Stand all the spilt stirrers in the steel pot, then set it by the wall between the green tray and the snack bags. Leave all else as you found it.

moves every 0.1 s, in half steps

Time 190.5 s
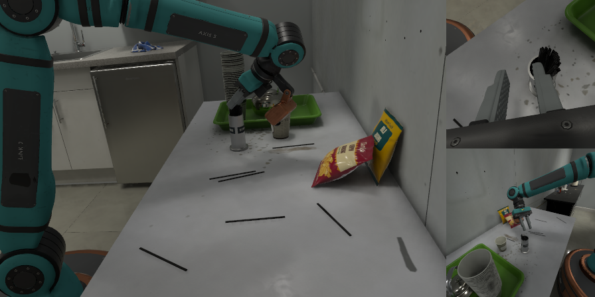C522 R500570501443570543556496583028

R482510370485480461500
R482516365485478461500
R482520365485478461500
R483524368485478461500
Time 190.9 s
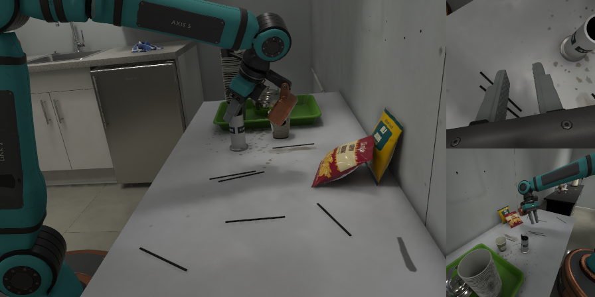C522 R498572481455583531545491589028

R483526368485480461500
R483526368483480460500
R480528368483480460500
R480530368485478458500
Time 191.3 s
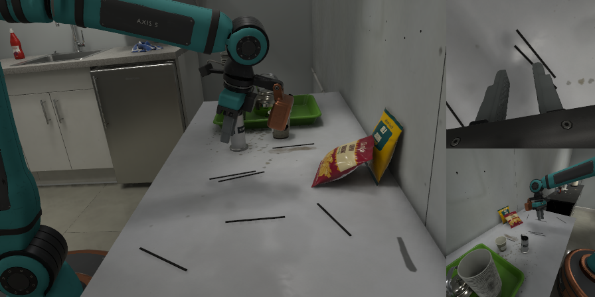C522 R495577454476595517530490595028

R482532370485478461500
R484534369485478461500
R485538372483480460500
R485540375485480458500
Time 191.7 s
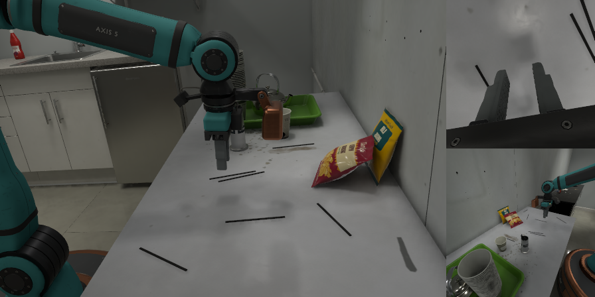C522 R492584431498600508514493599028

R488540393483480460500
R493538413484480463500
R496526449489488473500
hold
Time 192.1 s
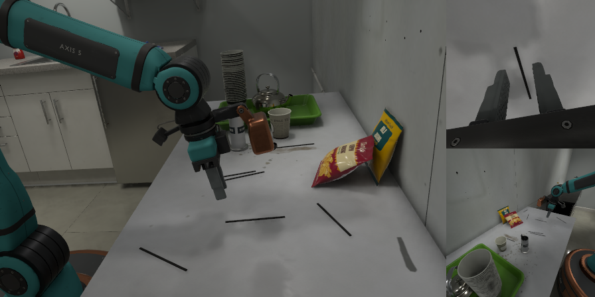C522 R491591414519598501502499600028

hold
hold
hold
hold
R500500500
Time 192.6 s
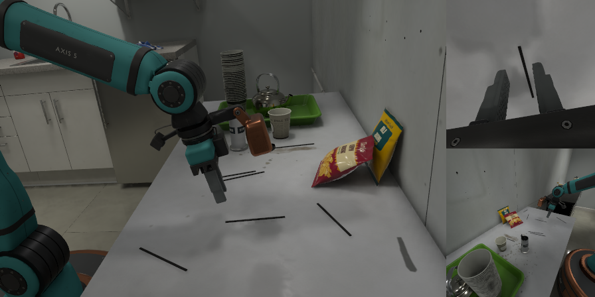C522 R491591414521598500502500600028

hold
hold
hold
R513522502499498490496
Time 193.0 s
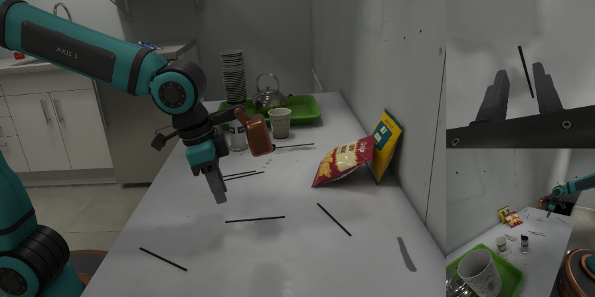C522 R491591414521598500502500600028

R528546502498498477500
R531564501498500470500
R522560500500500468500
R508544498500500468500
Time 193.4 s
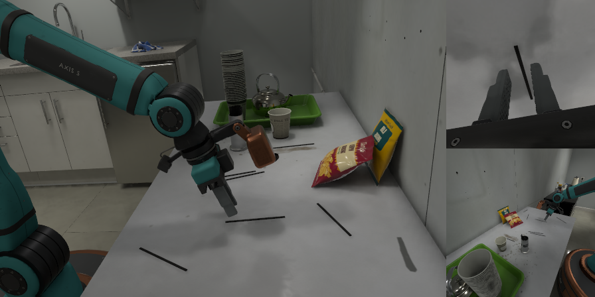C522 R496601414535594499501500600024

R503530499500500468500
R497514501
R497508501
R498504499499500497500
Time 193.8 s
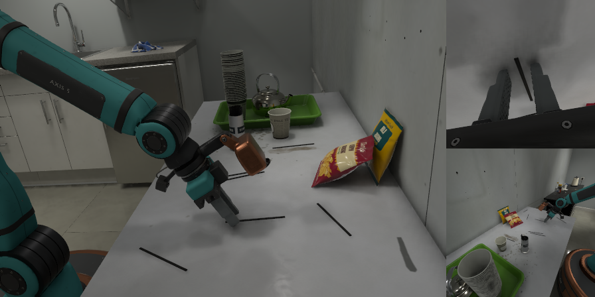C522 R496605414548588499501500600024

hold
hold
R497498501500500500475
hold
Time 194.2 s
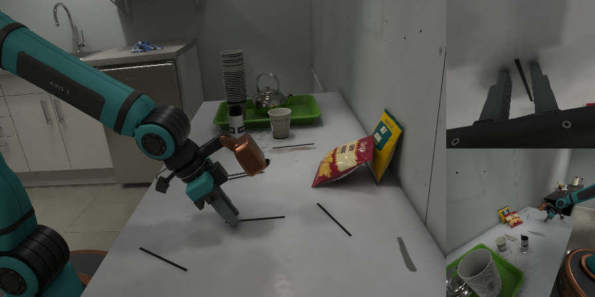C522 R496606414549587499501500600012

hold
R500498500
hold
hold
hold
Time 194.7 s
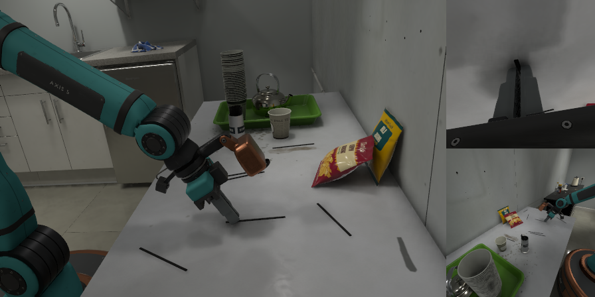C522 R496606414549587499501500600003

R498470511507506512500
R495438526512512525500
R491410549515516534500
R484404571517516536500
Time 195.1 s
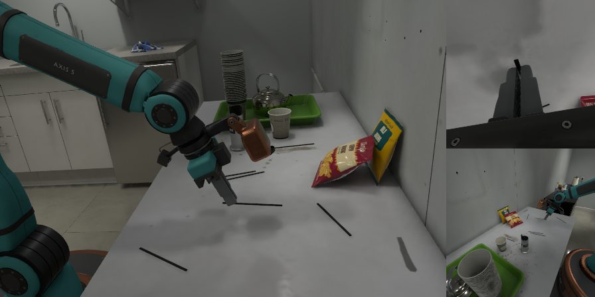C522 R495595419535593502509494599003

R481406586517516536500
R480412595517516536500
R480420598517516536500
R481426600519514537500
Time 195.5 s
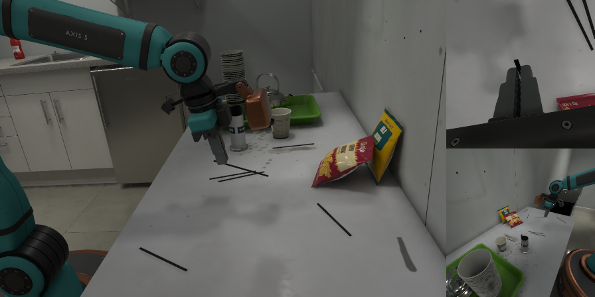C522 R492580436515598509521488597003

R483430601519514537500
R485432601519516537500
R485436601519516537500
R486440599519516537500
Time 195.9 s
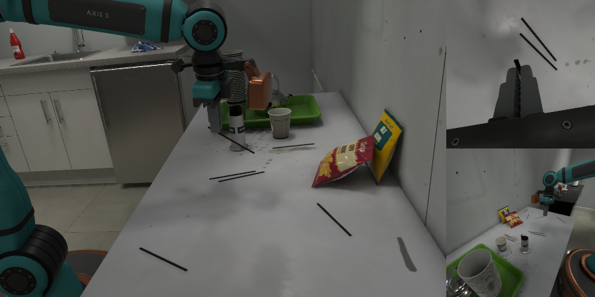C522 R490568454495598519534483593003

R489444599519516537500
R490446597519516537500
R492450598519516537500
R493452596519516537500
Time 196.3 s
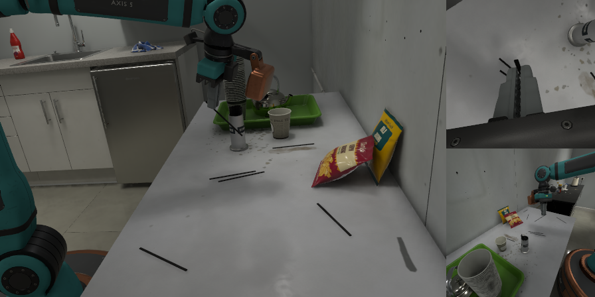C522 R488559471476592531547483587003

R496456596520516535500
R497458594520516535500
R497462594520516535500
R501466592517516536500
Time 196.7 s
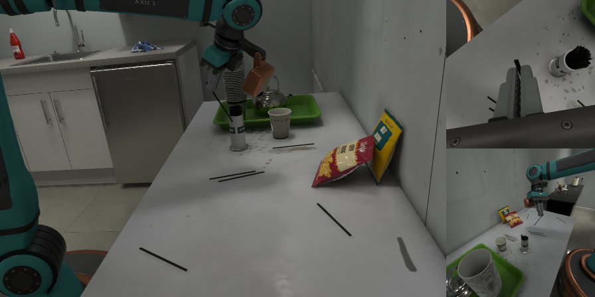C522 R488552488461581544559486580003

R508474582517516536500
R512482568518514534500
R511488541513510523500
R505494518
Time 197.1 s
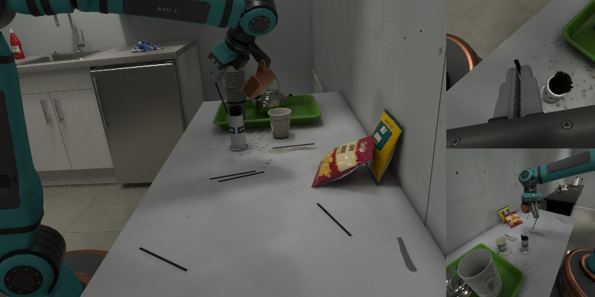C522 R491549499451569553567491574003

R498496503502502504500
hold
hold
R520506521507506512500
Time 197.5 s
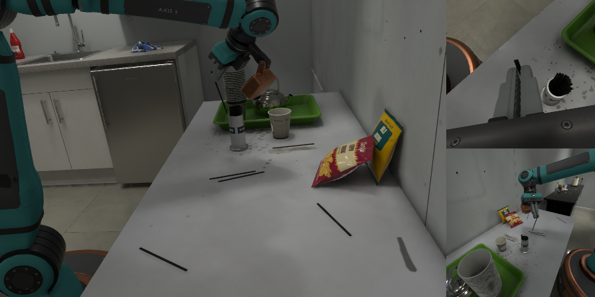C522 R491549500451568554568491573003

R540512541512512525500
R558516551519518537500
R553510543519518537500
R534510525512512525500
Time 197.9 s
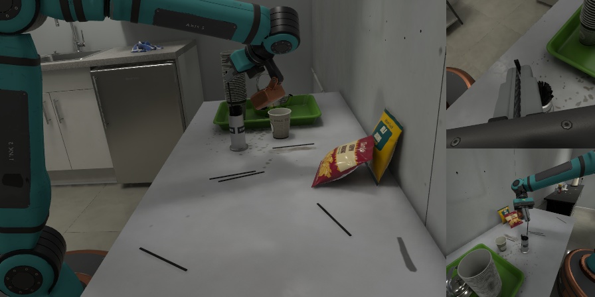C522 R500552508444551565576499565003

R514516514507506512500
R501534506
R496548502
R498564499
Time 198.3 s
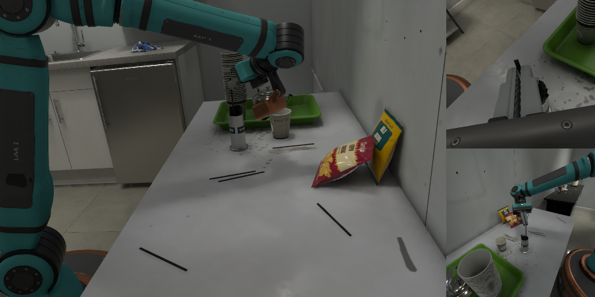C522 R501558509444548567577500564003

R498568499
R498562499
R497548498498500499517
R497528498
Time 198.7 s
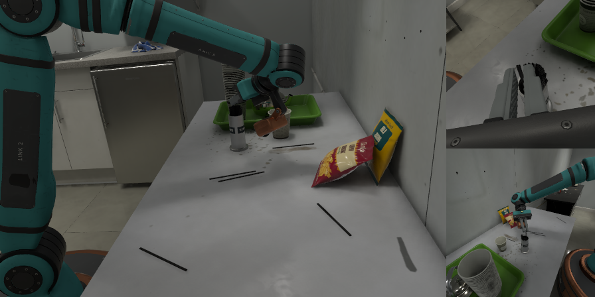C522 R501569509444548567577500564009

R498512499
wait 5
R497496498
hold
hold
hold
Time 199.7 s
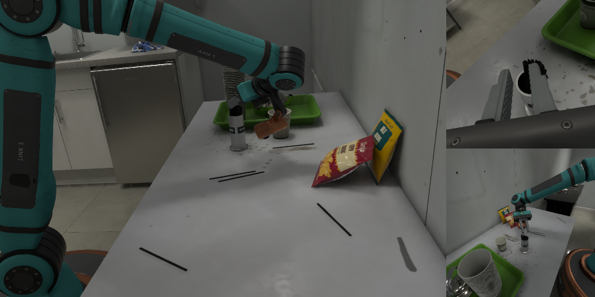C522 R501571509444549567577500564020

R498482496496490488508
R495466489491482474500
R488454475487476465500
R477458458487476462500
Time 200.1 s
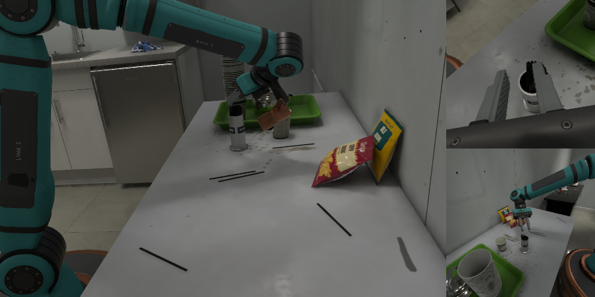C522 R501567507445558560570494571028

R472472445487474462500
R469486438486474464500
R467502437486474464500
R467510437487474465500
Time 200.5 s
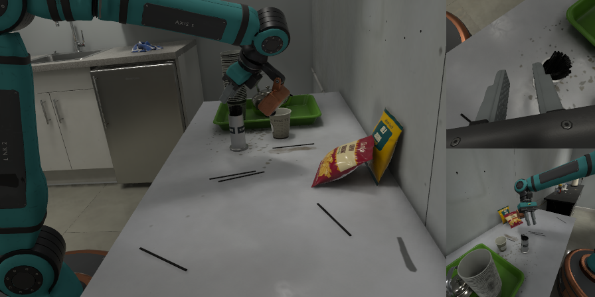C522 R496564497452575546556486582028

R467516437487474465500
R469520438486474464500
R471522439486474464500
R470526441486474464500
